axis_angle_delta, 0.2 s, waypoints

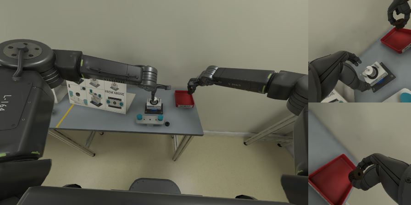R 646 -211 101, 0 0 -100, 99 15 0, 27, tips 12 18 104, 20 58 105, 5 57 105, -9 36 47, -18 35 43. L 533 27 161, 1 0 -100, -100 0 -1, 60, tips 12 -3 105, 20 -76 105, 5 -76 106, -8 -33 54, -18 -33 49. Base. Head 3 49. Camera 133 3 554, 66 3 -75, 5 -100 0

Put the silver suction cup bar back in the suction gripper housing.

right position: 0.0 0.0 0.0; rotation: -0.91 -0.41 -0.09 0.1; gripper: 1.2; thumb: 0.1 1.4 -0.3; index: -0.1 -0.8 -0.2; middle: 0.0 -0.8 -0.3; ring: 0.0 0.0 0.0; little: 0.0 0.0 0.0
left position: -6.3 1.0 0.3; rotation: 0.49 0.85 0.18 0.5; gripper: 6.0; thumb: 0.0 0.0 0.0; index: 0.0 0.0 0.0; middle: 0.0 0.0 0.0; ring: 0.0 0.0 0.1; little: 0.0 0.0 0.1
base: 0.0 0.0 0.0
head: 0.1 0.0
